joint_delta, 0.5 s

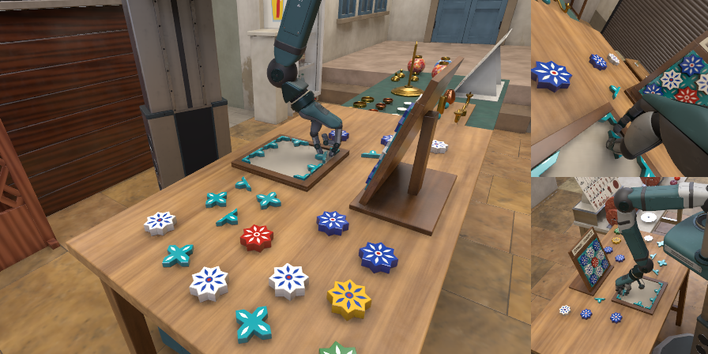R joints -39 87 112 -57 -2, 343 249 24, 3 0 -100, 76 65 2, 5, tips 15 32 124, 16 61 126, 6 44 71. Torso joints 935. Base. Camera 954 -259 392, -77 41 -49, 48 87 -4

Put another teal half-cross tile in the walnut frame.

R502569498298502501t500499500i500501500m500500501 B500500500
